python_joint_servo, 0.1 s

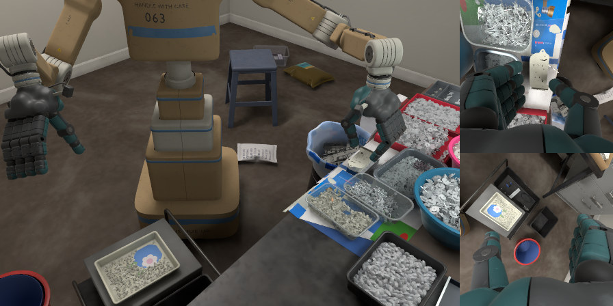R joints 36 27 100 38 -101 33, 643 -251 873, 43 22 -88, 89 -26 37, 156, tips 0 -96 181, 43 93 184, 14 93 184, -14 93 184, -43 93 184. L joints 23 61 78 57 -95 44, 526 604 812, 14 5 -99, -66 -74 -13, 53, tips 0 41 180, 43 -38 184, 14 -38 184, -14 -38 184, -43 -38 184. Torso joints 418. Camera 1357 188 1457, -78 1 -63, 1 100 0
right.servo_j([0.629, 0.476, 1.748, 0.670, -1.763, 0.573])
right.gripper.move(0.156)
right.move_thumb(0.000, -0.096, 0.181)
right.move_index(0.043, 0.093, 0.184)
right.move_middle(0.014, 0.093, 0.184)
right.move_ring(-0.014, 0.093, 0.184)
right.move_little(-0.043, 0.093, 0.184)
left.servo_j([0.406, 1.072, 1.367, 0.994, -1.657, 0.764])
left.gripper.move(0.053)
left.move_thumb(0.000, 0.041, 0.180)
left.move_index(0.043, -0.038, 0.184)
left.move_middle(0.014, -0.038, 0.184)
left.move_ring(-0.014, -0.038, 0.184)
left.move_little(-0.043, -0.038, 0.184)
torso.move(0.418)

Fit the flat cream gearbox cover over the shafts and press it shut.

left.servo_j([0.406, 1.071, 1.366, 0.993, -1.657, 0.763])
left.gripper.move(0.054)
left.move_ring(-0.014, -0.038, 0.183)
